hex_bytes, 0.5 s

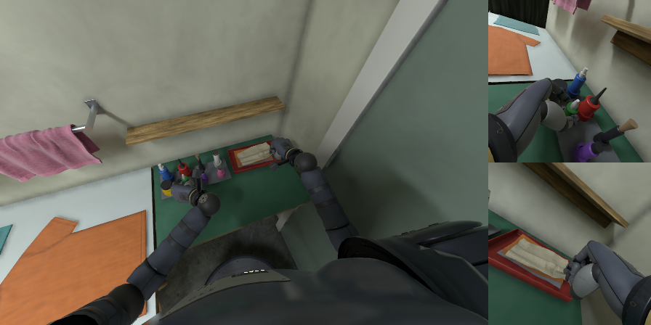R 126 575 479, -19 91 37, -27 -41 87, 0, tips 21 44 80, 18 48 124, 6 44 74, -10 40 66, -23 39 59. L -249 593 347, -18 55 82, 98 -1 21, 13, tips 14 -27 124, 15 -64 126, 7 -45 63, -10 -43 56, -22 -42 51. Base. Camera 652, 0 81 59, 100 0 0

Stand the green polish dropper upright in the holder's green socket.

800800800800800800FFF80080080080080080080080080080080080080080080079A7FE83D800800800FFF800800800800800800800800800800800800800800800800800800
